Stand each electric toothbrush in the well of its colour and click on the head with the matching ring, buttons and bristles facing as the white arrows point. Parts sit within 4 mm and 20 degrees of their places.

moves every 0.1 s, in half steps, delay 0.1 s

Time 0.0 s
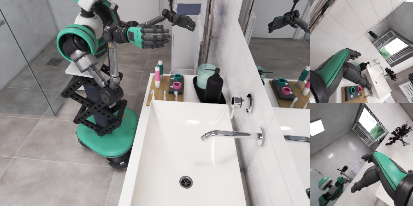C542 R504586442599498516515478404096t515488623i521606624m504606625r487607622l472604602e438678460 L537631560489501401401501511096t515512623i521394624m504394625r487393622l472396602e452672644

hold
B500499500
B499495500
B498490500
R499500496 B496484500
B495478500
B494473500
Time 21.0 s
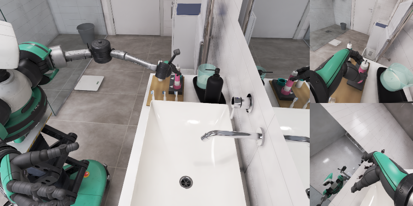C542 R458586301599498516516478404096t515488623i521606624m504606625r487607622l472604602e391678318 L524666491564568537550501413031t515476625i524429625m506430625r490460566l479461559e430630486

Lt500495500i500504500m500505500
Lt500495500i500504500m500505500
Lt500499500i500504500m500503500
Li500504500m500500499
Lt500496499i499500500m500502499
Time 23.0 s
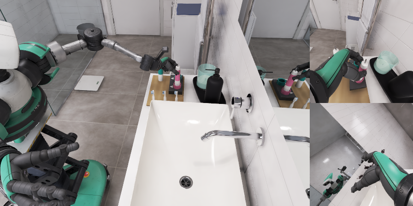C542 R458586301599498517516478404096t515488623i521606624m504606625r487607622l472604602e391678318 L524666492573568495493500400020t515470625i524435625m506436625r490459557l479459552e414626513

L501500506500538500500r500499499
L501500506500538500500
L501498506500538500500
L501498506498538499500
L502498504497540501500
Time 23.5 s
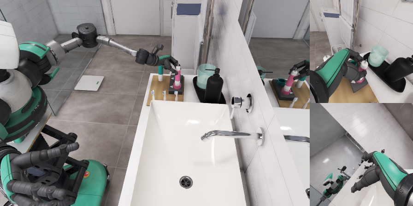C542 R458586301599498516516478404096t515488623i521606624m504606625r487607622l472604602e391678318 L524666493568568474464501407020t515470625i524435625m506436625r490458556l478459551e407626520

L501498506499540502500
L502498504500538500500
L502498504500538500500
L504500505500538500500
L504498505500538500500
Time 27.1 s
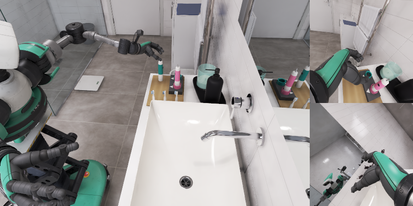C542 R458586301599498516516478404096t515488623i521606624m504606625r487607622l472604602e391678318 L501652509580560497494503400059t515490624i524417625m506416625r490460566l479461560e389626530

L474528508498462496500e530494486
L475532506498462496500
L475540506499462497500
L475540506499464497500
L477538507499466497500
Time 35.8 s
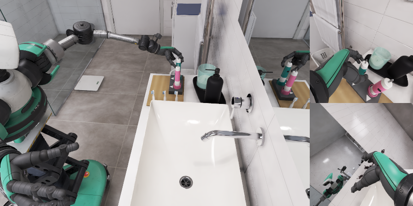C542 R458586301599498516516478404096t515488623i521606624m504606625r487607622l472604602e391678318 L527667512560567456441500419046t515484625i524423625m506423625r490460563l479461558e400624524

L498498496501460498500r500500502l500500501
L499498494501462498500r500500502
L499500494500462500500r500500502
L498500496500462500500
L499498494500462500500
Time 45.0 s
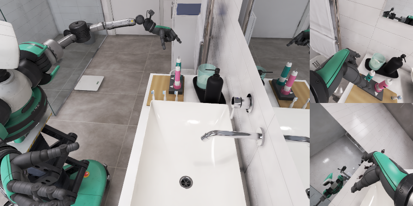C542 R458586301599498516516478404096t515488623i521606624m504606625r487607622l472604602e391678318 L517646525544567441419501441060t515504624i515401626m506457574r490460566l479461559e392624529

L429530440500492500500t500489500
L426536429500490500500t500490499i500509499
L432540420499490502500t500488500i500512500
L444546411499488502500t500487500i500513500
L459550407499486502500t500489500i500513500
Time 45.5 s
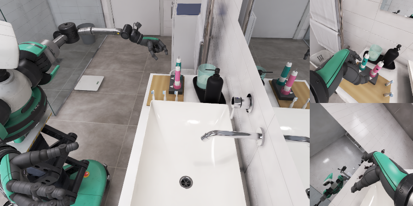C542 R458586301599498516516478404096t515488623i521606624m504606625r487607622l472604602e391678318 L502654509549567445425501434035t515487624i515418625m506457574r490460566l479461559e377627534

L482552404500486500500t500498500i501503500
L502552405500486500500t501491499i502510499m501500498r500500498l500500499
L527552406500486500500t500499500i500503500m500499500r499500500l500500501e573488484
L545550412498486499500t500497500
L559542424498486499500t500493499i500507499m500499500r500499500l501500500
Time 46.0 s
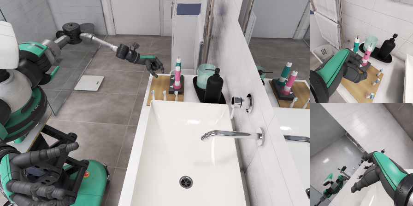C542 R458586301599498516516478404096t515488623i521606624m504606625r487607622l472604602e391678318 L503668483556567452434501425020t515478624i515428625m506456573r490460566l478461560e387626531

L560540434500488500500t500500501i499500500m500500501r501500500l501500500
L552526450500490500500t501493499i501507499m500501500r500500499l500500499
L537518467t500504501i500496501m500500501r500500501l500500501
L518510485500496500500t500503500i500497501l500500501
L505502496l501500500
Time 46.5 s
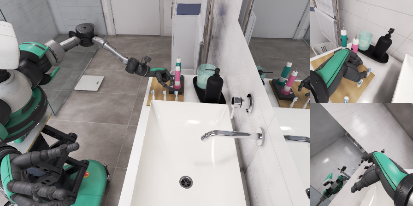C542 R458586301599498516516478404096t515488623i521606624m504606625r487607622l472604602e391678318 L514675472559567455440501420018t515476624i516430625m506456574r490460566l479461560e404626522

hold
L498498499
L501502498t500496500i500504500
L514516490t500494500i500506500
L523528481i500506500
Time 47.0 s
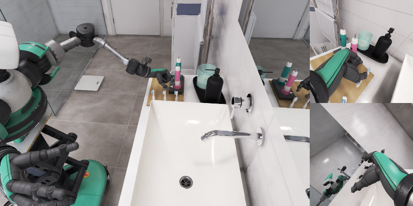C542 R458586301599498516516478404096t515488623i521606624m504606625r487607622l472604602e391678318 L515676471560567456440501420016t515475624i516431626m506456574r490460566l479461560e405626521

L529534476t500495500i500506500
L527528479t500496500i500506500
L515518488t500496500i500507500
Lt500496500i501507500
Lt500496500i501507500
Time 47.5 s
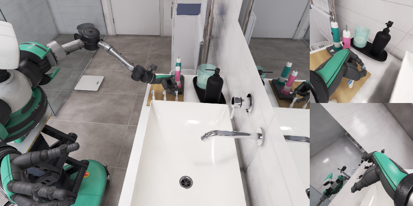C542 R458586301599498516516478404096t515488623i521606624m504606625r487607622l472604602e391678318 L520682467560567456440500420005t515468624i516441626m506456574r490460566l479461560e411629516

Lt500496500i501507500
Lt500496500i501507499
Lt500499500i500504499
Lt501490497i502511496m500500499r500500498l500500499
Lt502480492i503519491m500500497r500500497l500500497
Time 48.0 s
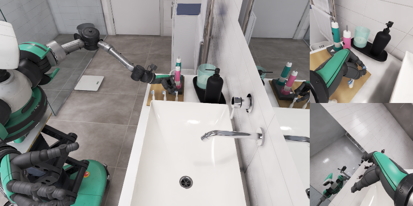C542 R458586301599498516516478404096t515488623i521606624m504606625r487607622l472604602e391678318 L520682467560567456440501420000t515466625i517446626m506456574r490460566l479461559e410628516

Lt503473488i505525487
Lm500500497r500500497l501500497
Lt503475490i504526488m500500497r500500497l501500497
L500496500m500500497
L500478500i505526487m500500497r500500497l500500498e500486500
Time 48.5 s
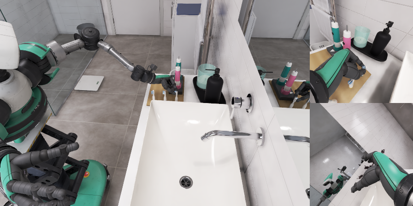C542 R458586301599498516516478404096t515488623i521606624m504606625r487607622l472604602e391678318 L520682467560567456440501420000t514464624i516447626m506456569r490460561l479461555e410628516

L500458500m500500497r500500497l500500498
L499440502
L497432505m500500497r500499497l500499498
L491426515500494500500
L483424532501488503500i505525488m500500497
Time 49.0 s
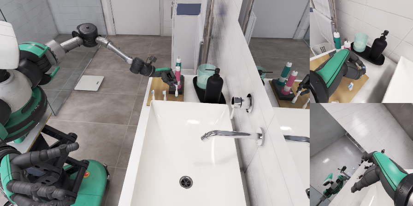C542 R458586301599498516516478404096t515488623i521606624m504606625r487607622l472604602e391678318 L519668469560567457441501419000t514464624i517447626m506456565r490459557l479460552e408623519

L472428553501478503500
L469434570502472504500t505475490m500499498r499499499l500499499
L474436580502466504500
L485436582502464504500e486478508
L501436583502462504500t505475489r500498499l500499500
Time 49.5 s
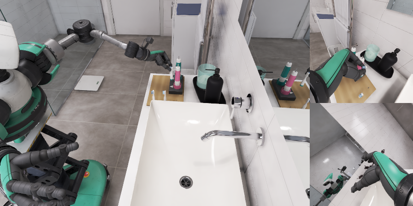C542 R458586301599498516516478404096t515488623i521606624m504606625r487607622l472604602e391678318 L513651486567569473463500407000t515464624i516447626m506455563r490458556l478459551e401619523

L514434579502462504500
L528436576501464506500
L542436573502464504500
L551442567502466504500
L552454556502470504500
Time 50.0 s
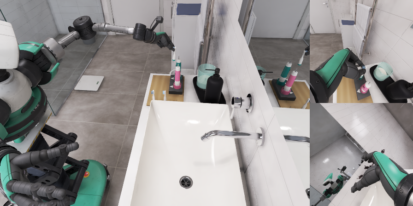C542 R458586301599498516516478404096t515488623i521606624m504606625r487607622l472604602e391678318 L520637505569572493490500400000t515464624i516447626m506455563r490457556l478458551e406614519

L539484536502480501500
L520514517503490499500
L505522508
L501510503
hold
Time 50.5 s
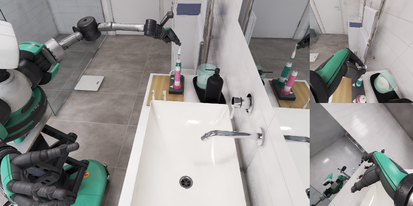C542 R458586301599498516516478404096t515488623i521606624m504606625r487607622l472604602e391678318 L526635512569573503502501400000t515464624i516447626m506455563r490457556l478458551e414613511

L501498498500500500500
hold
hold
hold
L497500501498496499500
L497502501498494499500
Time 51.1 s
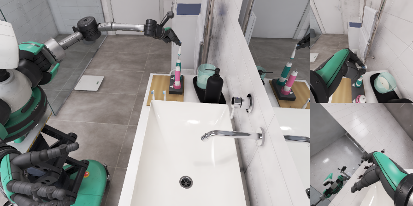C542 R458586301599498516516478404096t515488623i521606624m504606625r487607622l472604602e391678318 L527635512569573503503501400000t515464624i516447626m506455563r490457556l478458551e414612511

L499504502498492499500
L499504502499492497500
L499506502
L498510499
L500512500
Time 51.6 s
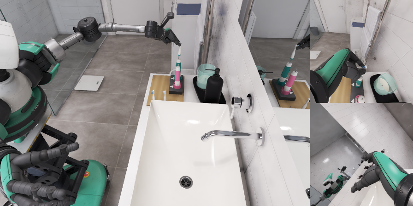C542 R458586301599498516516478404096t515488623i521606624m504606625r487607622l472604602e391678318 L526637512570572506508500400000t515464624i516447626m506455563r490457556l478458551e415613510

L500512500
L500510500
hold
hold
hold
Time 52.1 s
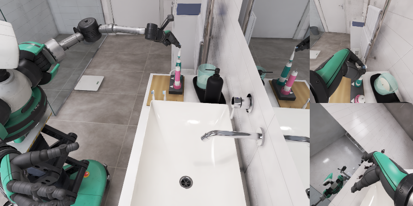C542 R458586301599498516516478404096t515488623i521606624m504606625r487607622l472604602e391678318 L526639512570572506508500400000t515464624i516447626m506455563r490457556l478458551e415614510

hold
L502506501
L502512501
L502516501
L502518501499500502500
hold
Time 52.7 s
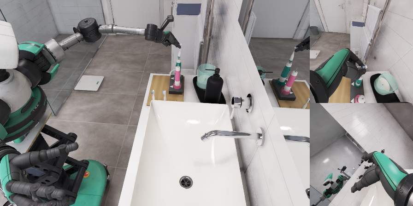C542 R457586301599498516516478404096t515488623i521606624m504606625r487607622l472604602e391678318 L526640512570571506508500400000t516464624i516447626m506455563r490457556l478458551e415614510

hold
L504510500
hold
Lt502481493i504520491
L502504501t501494498i501507498
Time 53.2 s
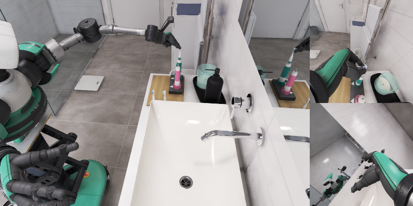C542 R458586301599498516516478404096t515488623i521606624m504606625r487607622l472604602e391678318 L527641512570572505508500400000t516464624i516447626m506455563r490457556l478458551e415614510

Lt500501500i500499500
L502502501t500501500
Lt500501500i500498500
L503500499t500502500i500498500
L501496498t500505500i499493499m500500502r500501501l500501501
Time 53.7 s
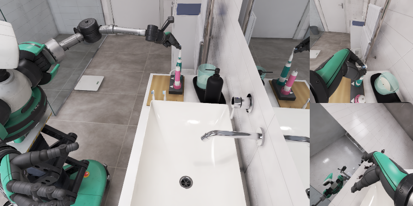C542 R458586301599498516516478404096t515488623i521606624m504606625r487607622l472604602e391678318 L527641512569572505508500400002t516467624i516444626m506455562r490457556l478458551e415614510

L500486500t499511500i498487499r500501502
L498476499t499508500i499489499m500501507r500502506l501502505
L500470496t499503500i499494500m500503506r500501504l501501503
L504468490i500499500m500501507r500502507l501501506
L508480484t500498500m500500505r500501505
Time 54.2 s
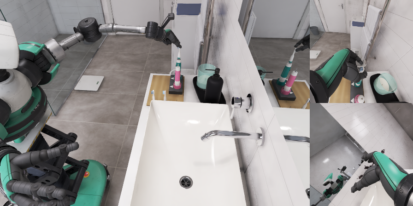C542 R458586301599498516516478404096t515488623i521606624m504606625r487607622l472604602e391678318 L527636511569572505508500400015t515474624i515432625m506457570r490459561l479460555e416613509

L509492477i500501500l500501504
Lm500500502r500500502l500500502
L501500494m500500502l500500501
hold
hold
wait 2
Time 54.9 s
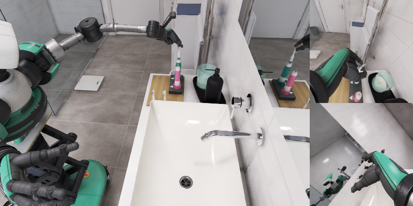C542 R458586301599498516516478404096t515488623i521606624m504606625r487607622l472604602e391678318 L528635508569572505508500400013t515473624i515433625m506457574r490460566l478461559e417612507

L498506496
L495512492e498498503
L497520493e499500502
L501528498
L504536505
L507544507
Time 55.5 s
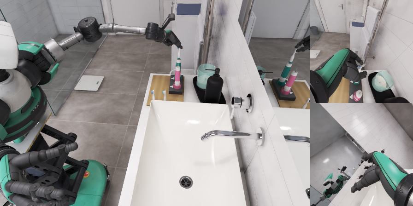C542 R457586301599498516516478404096t515488623i521606624m504606625r487607622l472604602e391678318 L528636507570571506508500400012t515473624i517436625m506457574r490460566l478461559e417612507

L507550507i498496501
L509554505i497493502
L509548505i497491503
L510544504i496490503
L508526503i495489503
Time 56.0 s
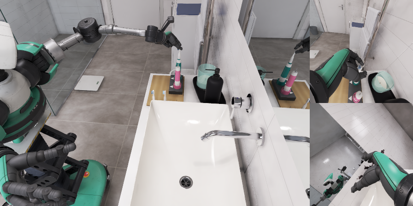C542 R456586300599498516516478404096t515488623i521606624m504606625r487607622l472604602e391678318 L528638508572570507508501400011t515473624i518438624m506457575r490460566l478461559e417613508

L506506499i494489502
L504486498i494490502
L502472497i494493501
L499474497
Li500504499
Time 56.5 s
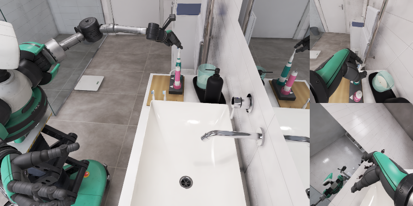C542 R458586301599498516516478404096t515488623i521606624m504606625r487607622l472604602e391678318 L528635508569572506508500400017t515473624i514426627m507457575r490460566l478461559e417611507

Li501506498
Li501506498
Li501503499
L500500500
hold
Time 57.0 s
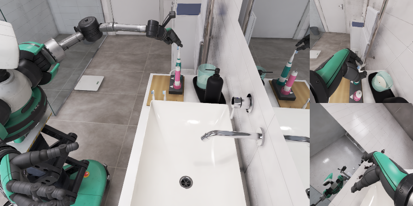C542 R458586301599498516516478404096t515488623i521606624m504606625r487607622l472604602e391678318 L528634507569572505508500400014t515473624i515433625m507457575r490460566l478461559e417611507

hold
hold
L486502496t500503500i500497500
L468506492500498500500t500506500i500494500
L441524485501494498500
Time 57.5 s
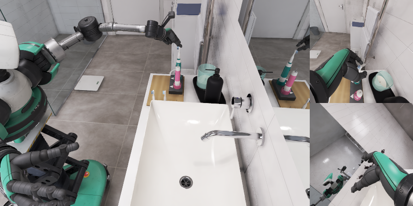C542 R458586301599498516516478404096t515488623i521606624m504606625r487607622l472604602e391678318 L526634507569572505508500400015t515475624i515432625m506457575r490460566l478461559e416611507

L421546479501492498500
L412562471500492500500
L412568464500492500500
L415568455500492500500
L420568446500490500500e491512511
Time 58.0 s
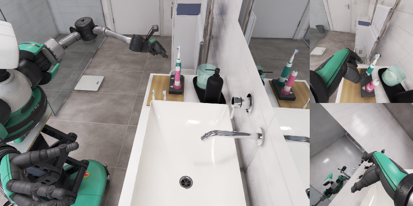C542 R458586301599498516516478404096t515488623i521606624m504606625r487607622l472604602e391678318 L506646500570571510515500401022t515479624i515427625m506457575r490460566l478461559e408615517

L427568439500490500500e508510495
L434568431500490500500e517508487
L442570422500492500500
L450566417500492500500
L455564416500492500500e550502449
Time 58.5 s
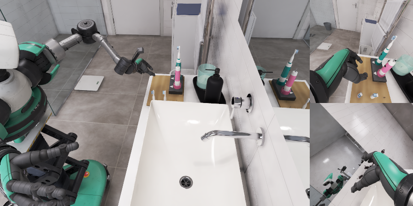C542 R458586301599498516516478404096t515488623i521606624m504606625r487607622l472604602e391678318 L488665481570570516523500403022t515479624i515427625m506457575r490460566l478461559e412619514

L462556420500492500500e551484440
Re500500500 L474542435500494500500e543474442
L483528455500496500500e530478451
L490514478
hold
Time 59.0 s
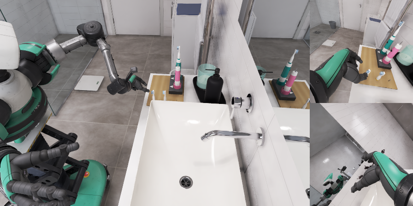C542 R458586301599498516516478404096t515488623i521606624m504606625r487607622l472604602e391678318 L482675467570569520527500404022t515479624i515427625m506457575r490460566l478461559e421615502

L500500500499500502500
hold
L503502499t500497500i500502500
L515514502t500495500i500504500
L527528505499500502500t500495500
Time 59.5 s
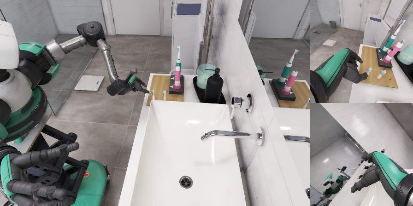C542 R458586301599498516516478404096t515488623i521606624m504606625r487607622l472604602e391678318 L482676467569570520527500404021t515478624i515428625m506457575r490460566l478461559e421615502

L532534508t500496500i500504500
L531530507t500496500i500504500
L518518504i500504500
Lt500496500i500504500
Lt500496500i500504500
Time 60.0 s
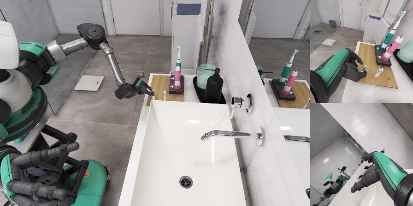C542 R458586301599498516516478404096t515488623i521606624m504606625r487607622l472604602e391678318 L489682468568570520528500404011t515471624i516434625m506457575r490460566l478461559e424619499

Li500504500
Lt500497500i500504500
Lt500496500i500504500
Li500505500
Lt499496500i500505500
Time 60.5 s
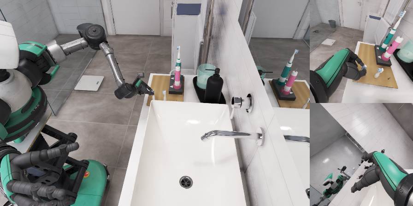C542 R458586301599498516516478404096t515488623i521606624m504606625r487607622l472604602e391678318 L489682468569570519527500404002t515466624i516440625m506457575r490460566l478461559e423619499

Lt500496500i501505500
Lt500496500i501505500
Lt501496499i501505499
Lt501487495i502514494m500500497r500500498l500500498
Lt502478490i504522489r500500497l501500497
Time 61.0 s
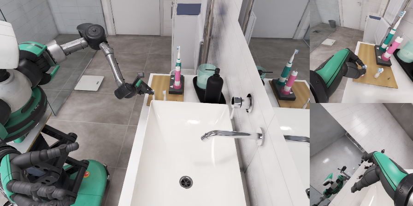C542 R458586301599498516516478404096t515488623i521606624m504606625r487607622l472604602e391678318 L489682468569570519527500404000t515464625i516444626m506457575r490460566l478461559e423619499

L500496500t503475489i505523488m500500497
L500476500i504523489m500500497r500500497l501499497
L500454500m500500497r500500497
L502438501m500500497l500500498
L505430503500502500500m500500497r500500497l500500498
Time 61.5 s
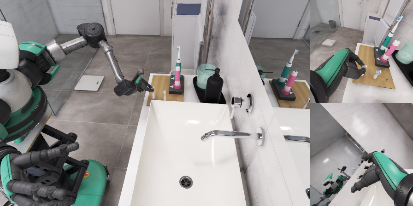C542 R458586301599498516516478404096t515488623i521606624m504606625r487607622l472604602e391678318 L489674468569570519527500404000t514462624i518445625m507457569r490460561l479460555e422615501

L518422513499504502500
L533418523501506503500t505477490m500500497r500499497l500499498
L552420537501510503500
L566424545500514504500t506477490m500500497l500499498
L572426551500516504500r499499498
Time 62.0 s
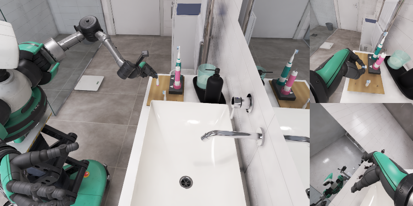C542 R458586301599498516516478404096t515488623i521606624m504606625r487607622l472604602e391678318 L499655475568572514520500402000t514462623i518445625m507456565r490459558l479459552e417609505

L574428551500516504500
L574428551500514504500t506477490m500499499l500499499e492476497
L574426551500514504500r500498499
L571430549501516503500
L566440545501514503500
